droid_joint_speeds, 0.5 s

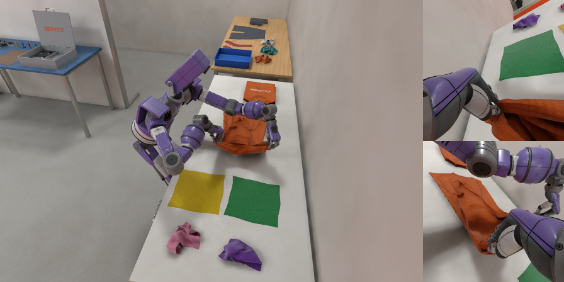R joints 100 42 -66 140 -117 77 -136, 374 -6 954, -2 5 -100, 64 77 3, 0, tips 15 41 124, 22 51 126, 3 50 125, -13 47 122. L joints 100 10 -30 55 50 -83 -25, 694 81 954, -1 3 -100, -69 72 3, 0, tips 14 -34 124, 21 -50 125, 2 -49 127, -13 -48 123. Torso joints 371. Base. Camera 838 -1078 1956, -32 68 -66, 90 43 2

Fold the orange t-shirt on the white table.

[-0.37, 0.32, -0.03, -0.02, -0.19, -0.45, -0.17, 1.00, 0.000, 0.000, 0.000, 0.000, 0.000, 0.000, 0.000, 0.000, 0.000, 0.000, 0.000, 0.000, -0.08, -0.13, -0.11, -0.13, -0.16, 0.18, 0.07, 1.00, 0.000, 0.000, 0.000, 0.000, 0.000, 0.000, 0.000, 0.000, 0.000, 0.000, 0.000, 0.000, 0.000, 0.000, 0.000, 0.000]
